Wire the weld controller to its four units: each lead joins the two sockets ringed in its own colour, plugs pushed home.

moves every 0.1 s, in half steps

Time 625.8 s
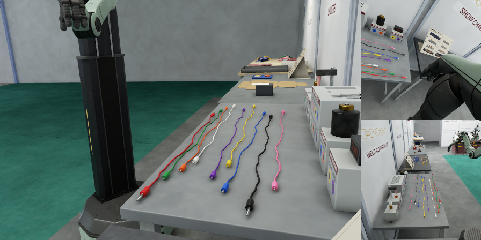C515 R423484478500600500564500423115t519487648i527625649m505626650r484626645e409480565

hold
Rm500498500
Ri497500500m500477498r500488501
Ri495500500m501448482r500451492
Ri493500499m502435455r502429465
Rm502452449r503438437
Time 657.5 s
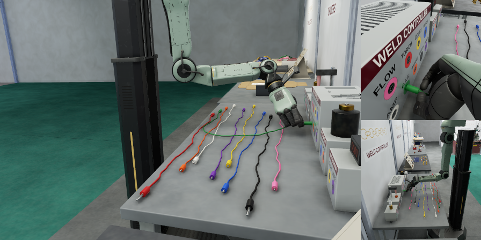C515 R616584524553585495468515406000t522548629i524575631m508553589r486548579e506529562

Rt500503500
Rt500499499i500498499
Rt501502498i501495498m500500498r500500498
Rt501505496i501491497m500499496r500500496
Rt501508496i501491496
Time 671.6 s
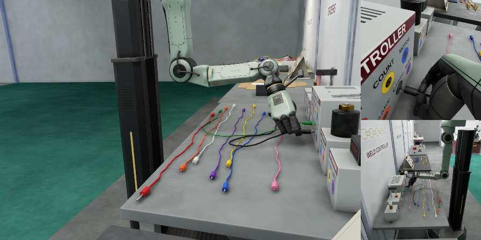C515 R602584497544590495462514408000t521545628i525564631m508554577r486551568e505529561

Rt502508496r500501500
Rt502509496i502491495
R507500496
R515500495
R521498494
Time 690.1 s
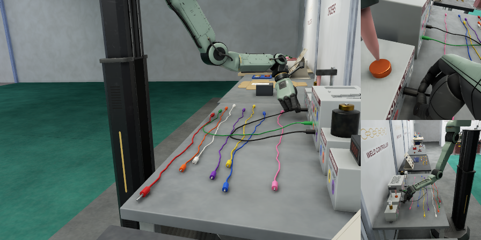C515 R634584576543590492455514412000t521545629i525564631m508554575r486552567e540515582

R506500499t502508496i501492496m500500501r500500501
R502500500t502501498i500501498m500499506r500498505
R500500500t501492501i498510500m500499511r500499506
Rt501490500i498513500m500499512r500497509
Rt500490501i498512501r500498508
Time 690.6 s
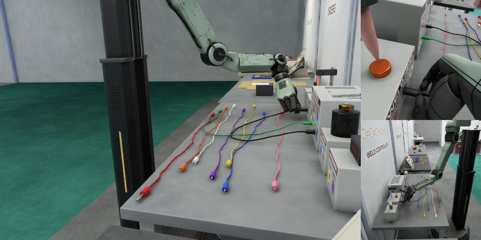C515 R634584576544590492455514412007t522538629i524575630m508552587r486549575e539515582

Ri499506500r500499506
R498498500t500499500i500501500m500500502r500500503
R493490504500498500500t500501500i500499500
R481480508500496500500
R463476518498488500500t500501500
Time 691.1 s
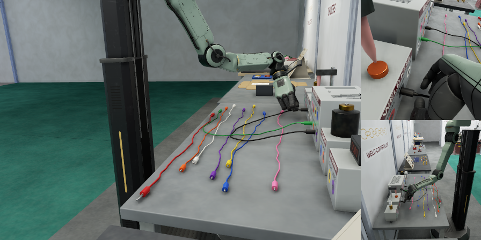C515 R631581578544590493458514411010t522535629i523577631m508552590r486549580e537517581

R450480527498478500500
R443490530496472501500
R441500533496466499500
R441506533496464499500
R441508533496464499500
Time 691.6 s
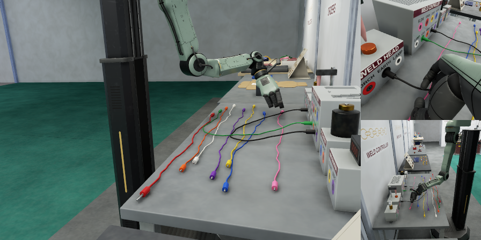C515 R615580587544590503486511402010t522536629i523577631m508552590r486549580e516525577

R439506533498464498500
R436504536498464500500
R434502536498464500500
R432502535498464498500
R432502537500464498500
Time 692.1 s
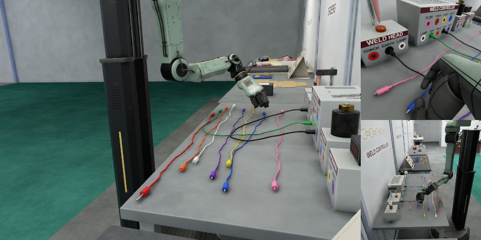C515 R597581597542589516520508402010t522536629i523577631m508552590r486549580e496529568

R434502536500464498500
R434502536500464498500
R436502536500464498500
R436504536500464500500
R436506536498464500500
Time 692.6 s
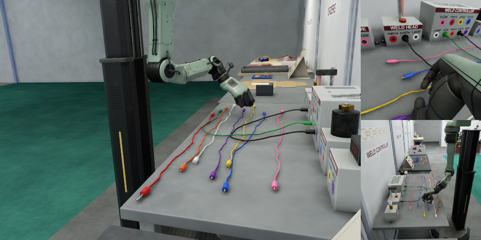C515 R579581608535589528552506415010t522536629i523577631m508552590r486549580e482528555

R438506535500464498500
R438504535500464498500
R437502533500462498500
R439502531500464498500
R443502530502466500500
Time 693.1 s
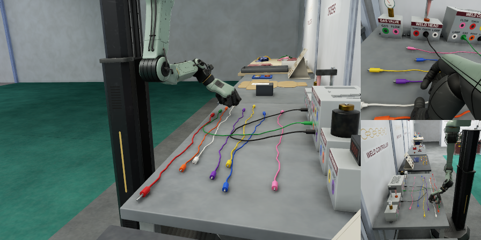C515 R561582618527589537577503437010t522536629i523577631m508552590r486549580e477525540

R449506531502468500500
R465510528500476500500
R480516523500484500500
R493512514
hold
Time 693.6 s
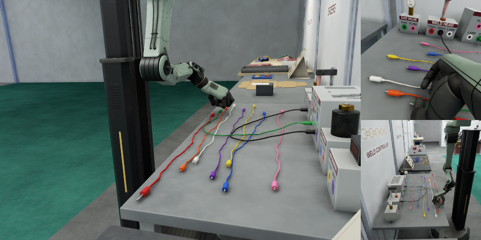C515 R554584623521589541587502450010t522536629i523577631m508552590r486549580e478523535

hold
hold
R509502512
R516504527
R525510540500502502500
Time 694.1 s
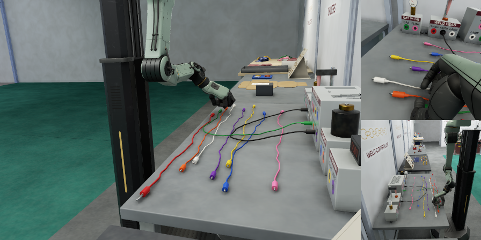C515 R556585627521589541586503450010t522536629i523577631m508552590r486549580e479525538

R527516543
R519524531500502502500
R507530513
R502526502
R500520500
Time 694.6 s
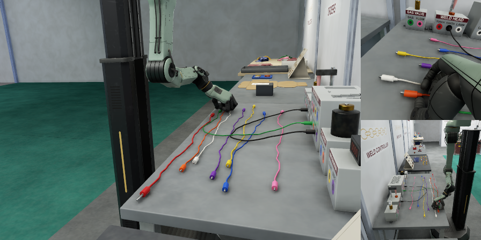C515 R560592633520589541586504449010t522536629i523577631m508552590r486549580e482527546

R500510500
hold
hold
hold
Rt500501500i500499501
Rt500504500i500495501
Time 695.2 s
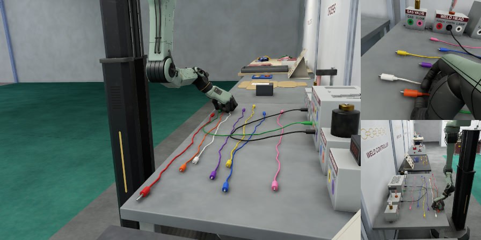C515 R560592633521589541586504449009t522536629i523577630m508552590r486549580e482527546

hold
Ri500495500
Rt500502500i501494500
hold
Rt500502500i501495500
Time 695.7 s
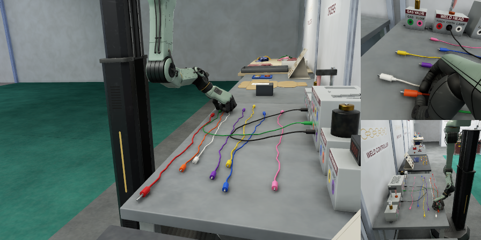C515 R560592633521589541586504449001t522540629i525569631m508552590r486549580e482527546

Rt500503500i500495500
Rt500504500i500495500
Rt500504500i500495500
Rt500501499i500499499
Rt501503498i501496498m500500498r500500499
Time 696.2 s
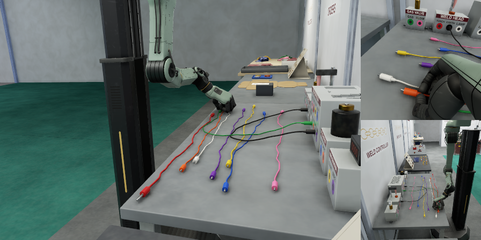C515 R560592633520589541586504449000t522543629i525565631m508552590r486549580e482527546

Rt500506497i501494497m500499496r500500496
Rt501506497
Rm500500496r500500496
R500492500i501494497m500500496r500500497
R504480497500502500500m500500496r500500497
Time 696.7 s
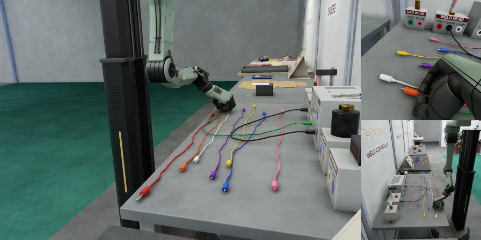C515 R560591633520589541586504449000t523544629i525564630m508552584r486549574e482527546

R515468493500506500500t500505498i501495498m500500496r500501497
R528460486500510500500t500504499i501497499m500500496r500501497
R550456473500516500500t500503499m500501497r500501497
R570458463500522502500r500501499
R583462456500526502500t500504498m500501500
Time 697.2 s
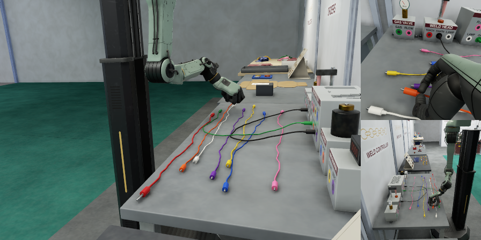C515 R573580626525589538577506437000t522544629i526564631m508553579r486550570e481527550

R586470450500530500500i500496498
R585474448500530500500t500505498m500501499r500501499
R583476446500530500500t501506497i501495497m500501498r500501498
R582476440500530500500i501494497
R578476435500530500500t501507497m500500498r500500498
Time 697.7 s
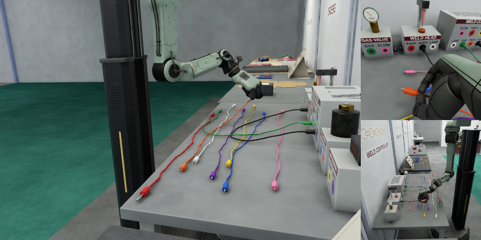C515 R596573610533589532558507419000t522544629i525564631m508554577r486551569e488529561

R571478430498530500500
R566480423498530500500m500500499
R554486415500532502500r500501499
R542492407500532502500
R524500401500532500500
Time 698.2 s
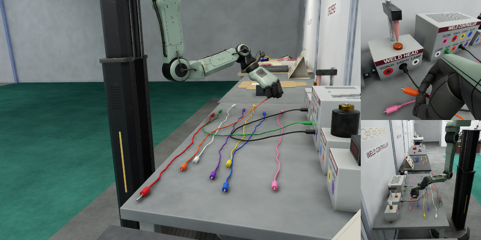C515 R612569587539589522532509406000t522544629i525564631m508554576r486552567e497529567

R511506398500532500500
R499514398500530500500
R489518398500530502500
R483522399500530502500
R479524400500528500500
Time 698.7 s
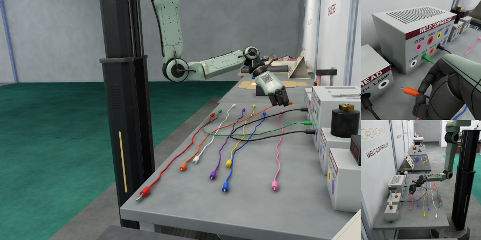C515 R610573558543589513505511401000t522544629i525564631m508554576r486552567e496529566

R475524401500528500500
R473522401500528502500
R474522403500530502500
R473522401500530500500
R477522401500530500500
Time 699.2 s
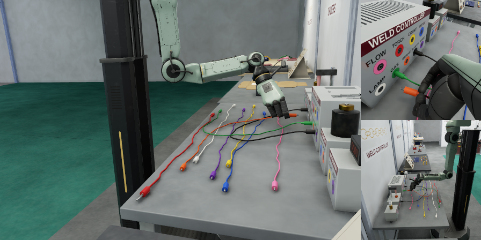C515 R603579531544590503479514403000t522544629i525564631m508554576r486552567e495529565

R482520402500530500500
R492518414500526500500
R506516429500520500500
R517514454498514502500
R523510473498508502500
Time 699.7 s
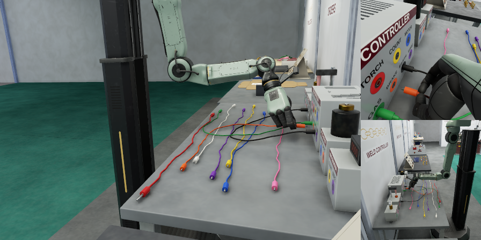C515 R604584512544590496461514409000t522544629i525564631m508554576r486552567e502528562

R514506487
R504502497t501505497i501495497
Rt500504498i500497498m500500501r500499501
Rm500500502r500499503
Ri501496498m500499503
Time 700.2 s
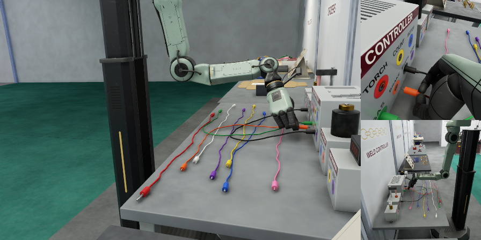C515 R605584511544590495461514409000t522544629i525564631m508554577r486551568e505528562

R506498499500498500500r500499503
R511496496500496500500
R513496495500496498500
R513498495
R513500495500500500500
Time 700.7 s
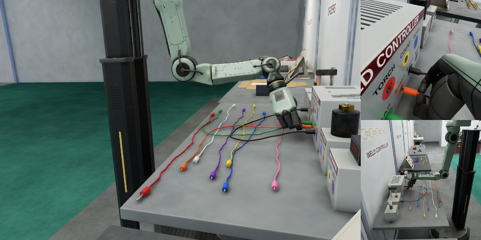C515 R608584510544590496463514408000t522544629i525564631m508553579r486550571e507528561

R513500495
R516498497t501505498r500500499
R518498496i501495497m500501499
R517498494t501506497i501494497m500501498r500501498
R521496494t501506497i501493497r500501498
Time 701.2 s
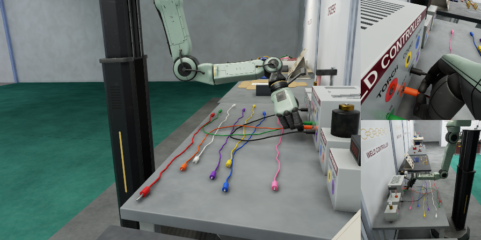C515 R609584509543590496462514408000t521545629i525564631m508554578r486551570e509527561

R523494495t501507497m500500498r500501498
R525494495t502507496i502492496
R522498496
R520496498r500500499
R516496499i501492496
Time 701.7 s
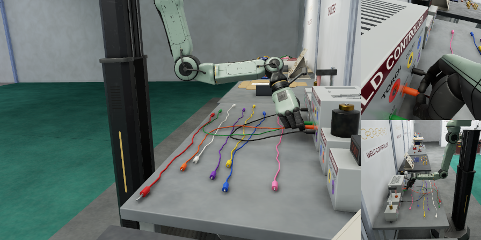C515 R610584509543590496462514408000t522544629i526564631m508553576r486551568e510527560

R512496498
R510496498
hold
hold
R504498499t501506497i501494497r500500501
R500500500t501500498i500501498m500501504r500498505
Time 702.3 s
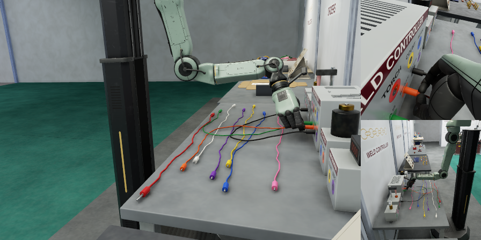C515 R610584509544590496463514408000t521544629i525564631m508553576r486551567e509527561

Rt501494499i499510499m500499511r500497508
Rt501492500i499512500m500500508r500499507
Rt500492501i498511501m500500505r500499507
R498500500i499505501m500500503r500500505
Rm500499504r500499504
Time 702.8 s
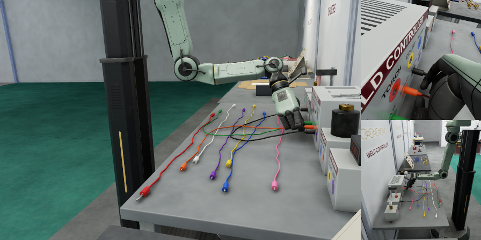C515 R610584509544590496463514408010t522536629i523577631m508553586r486549578e509527561

hold
R496494503
R488482509500498500500
R481476524500494500500
R473476546498486502500
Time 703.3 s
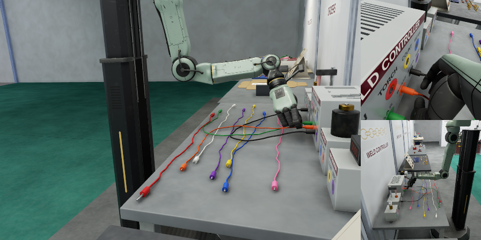C515 R608581512544590497465514408010t522536629i523577631m508552589r486548580e506528562

R472484569496480503500
R476498589495474503500
R478506599496470503500
R478508601496468503500
R478506599496466503500
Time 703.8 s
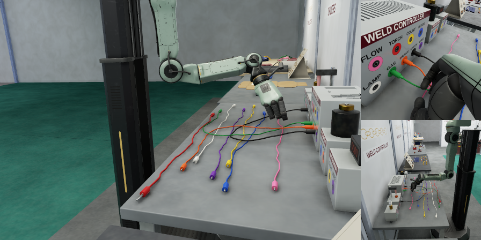C515 R601579536541591503488509401010t522536629i523577631m508552589r486548580e491529565

R476504599496466503500
R476502601498468500500
R474502601498470500500
R472502600496470501500
R472504600496468501500
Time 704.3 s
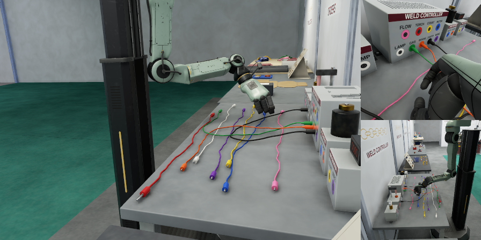C515 R593580563538592510517504402010t522536629i523577631m508552589r486548580e480528561

R469506598498468500500
R467508597498470498500
R465508597500470498500
R463508598500466498500
R460508592502464498500
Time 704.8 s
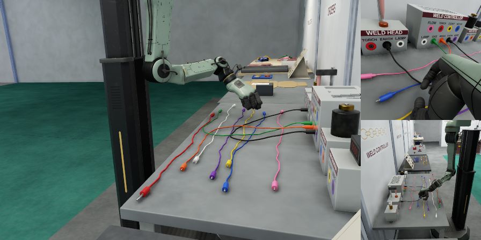C515 R584581590536592517545499411010t522536629i523577631m508552589r486548580e478527554

R456506583504464497500
R455504569507466496500
R458504552510466498500
R471506537510472500500
R485512528508480500500
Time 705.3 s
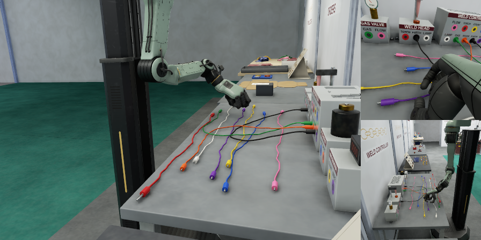C515 R573583608531590532569501428010t522536629i523577631m508552589r486548580e474526545

R495512517506490499500
R500508508504496499500
R500502502
hold
hold
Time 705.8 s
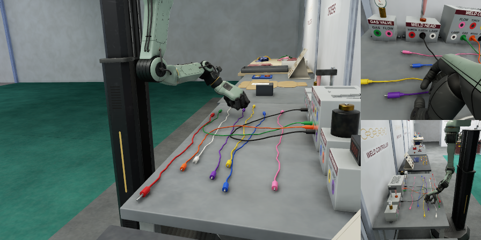C515 R572584610530589536573503431010t522536629i523577631m508552589r486548580e473525544

hold
R510502510
R521506522498500502500
R532510534498498502500
R536516537
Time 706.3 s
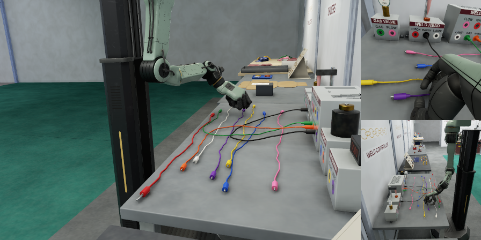C515 R576585615529589535573503432010t522536629i523577631m508552589r486548580e477527549

R526526525
R512530510
R502526502500500500500
R500520500
R500510500
